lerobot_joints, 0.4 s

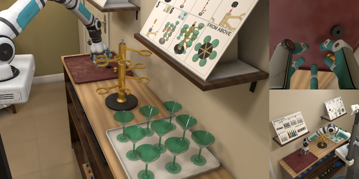R joints -50 52 78 -11 42 83, 519 494 927, 19 2 -98, 89 -43 16, 49, tips 0 -32 147, 31 -10 146, 19 26 147, -19 26 147, -31 -10 146. Torso joints 758. Base. Camera 351 -1014 1587, 21 85 -49, 97 -23 4
{"j1.pos": -49.8, "j2.pos": 52.4, "j3.pos": 78.2, "j4.pos": -11.2, "j5.pos": 41.6, "j6.pos": 82.8, "grip.pos": 31, "thumb_x.pos": 0.0, "thumb_y.pos": -32.2, "thumb_z.pos": 146.6, "index_x.pos": 30.7, "index_y.pos": -9.9, "index_z.pos": 146.3, "middle_x.pos": 19.1, "middle_y.pos": 26.3, "middle_z.pos": 146.6, "ring_x.pos": -18.8, "ring_y.pos": 26.3, "ring_z.pos": 146.6, "little_x.pos": -30.6, "little_y.pos": -9.8, "little_z.pos": 146.4, "t1.pos": 758.1, "forward.pos": 0.0, "left.pos": 0.0, "turn_left.pos": 0.0}

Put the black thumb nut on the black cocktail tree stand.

{"j1.pos": -50.5, "j2.pos": 63.7, "j3.pos": 58.1, "j4.pos": -5.7, "j5.pos": 53.3, "j6.pos": 62.6, "grip.pos": 31, "thumb_x.pos": 0.0, "thumb_y.pos": -33.2, "thumb_z.pos": 146.3, "index_x.pos": 31.2, "index_y.pos": -9.9, "index_z.pos": 146.2, "middle_x.pos": 19.0, "middle_y.pos": 26.6, "middle_z.pos": 146.5, "ring_x.pos": -18.5, "ring_y.pos": 26.3, "ring_z.pos": 146.3, "little_x.pos": -30.9, "little_y.pos": -9.8, "little_z.pos": 146.5, "t1.pos": 758.1, "forward.pos": 0.0, "left.pos": 0.1, "turn_left.pos": 0.0}
